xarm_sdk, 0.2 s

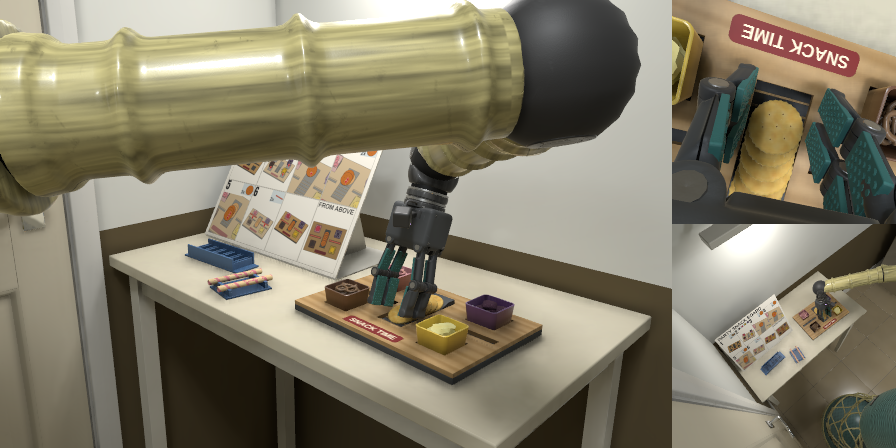R 704 -276 48, -35 5 -94, 13 99 1, 51. Base. Camera -22 -773 417, 73 63 -27, 65 -76 0
arm.set_servo_cartesian([704.2, -276.4, 47.7, 179.6, -20.7, 172.5])
arm.set_gripper_position(388)
base.move(0.0, 0.0, 0.0)

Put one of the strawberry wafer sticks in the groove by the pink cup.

arm.set_servo_cartesian([703.8, -276.3, 60.2, 179.6, -20.7, 172.0])
